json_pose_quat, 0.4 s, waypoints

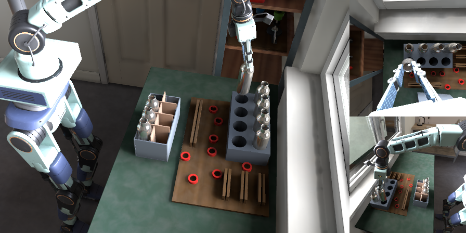R 725 229 289, 25 8 -97, 30 -95 0, 28. Base. Camera 669 -811 1101, -13 65 -75, 98 21 1
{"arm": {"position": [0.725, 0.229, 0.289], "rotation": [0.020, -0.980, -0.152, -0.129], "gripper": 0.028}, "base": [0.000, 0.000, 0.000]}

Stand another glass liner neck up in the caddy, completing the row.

{"arm": {"position": [0.659, 0.204, 0.349], "gripper": 0.020}}
